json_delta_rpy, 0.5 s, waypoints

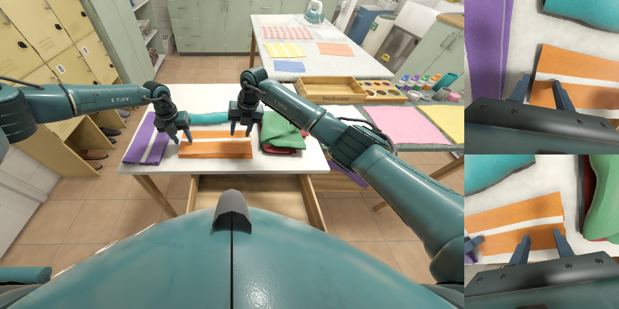R 562 -30 890, 4 15 -99, 1 -99 -15, 46. L 562 190 851, 5 -15 -99, 0 -99 15, 46. Base. Head 0 52. Camera 105 0 1334, 62 0 -78, 0 -100 0

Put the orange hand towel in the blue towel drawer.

{"right": {"position": {"x": 0.0, "y": 0.1, "z": 0.0}}, "left": {"position": {"x": 0.5, "y": 0.2, "z": -9.4}}, "base": {"forward": -0.1, "left": 0.0, "turn_left": 0.0}}
